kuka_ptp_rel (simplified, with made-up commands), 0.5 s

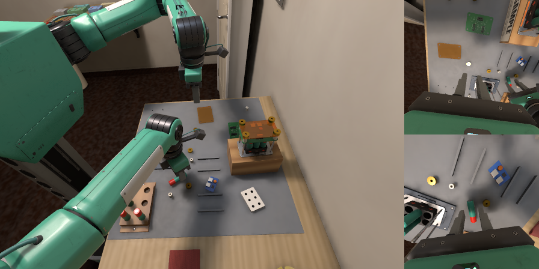R joints 89 19 -100 103 -95 80 36, 521 -3 44, 2 0 -100, 74 -67 1, 33. L joints 103 48 -96 112 99 -90 78, 535 217 186, 0 0 -100, 25 -97 0, 23. Torso joints 576. Base. Camera 707 -286 592, -21 63 -75, 97 24 -7

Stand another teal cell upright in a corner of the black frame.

R: PTP_REL {A1 -2.21, A2 -0.27, A3 -1.29, A4 -0.92, A5 -2.49, A6 -1.97, A7 0.46}
